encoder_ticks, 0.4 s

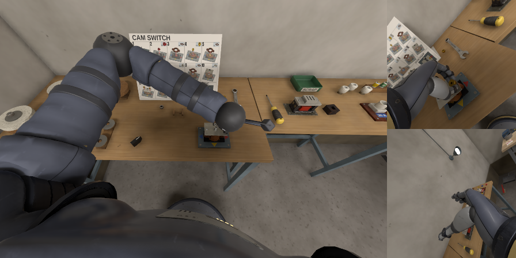R joints -33 58 93 141 70 -67 115, 357 -444 1328, 90 43 -4, 43 -90 0, 96, tips 15 -12 123, 21 106 124, 4 106 125, -13 107 122, -28 104 102. L joints 95 12 -106 117 52 -86 110, 448 -33 941, 0 0 -100, -100 0 0, 12, tips 18 -36 123, 23 -62 124, 5 -63 124, -10 -40 62, -21 -39 56. Torso joints 696. Head 14 56. Camera 118 17 1395, 54 13 -83, 24 -97 0
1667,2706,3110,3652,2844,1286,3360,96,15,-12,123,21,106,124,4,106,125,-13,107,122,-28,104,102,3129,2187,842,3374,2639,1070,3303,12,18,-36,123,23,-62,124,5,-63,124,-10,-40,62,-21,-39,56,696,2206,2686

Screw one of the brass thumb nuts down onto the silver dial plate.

1667,2703,3109,3653,2844,1287,3358,96,15,-12,123,21,106,124,4,106,125,-13,107,122,-28,104,102,3173,2327,787,3396,2653,1466,2819,0,18,-69,105,20,-45,117,5,-45,116,-10,-41,58,-21,-40,53,696,2205,2685
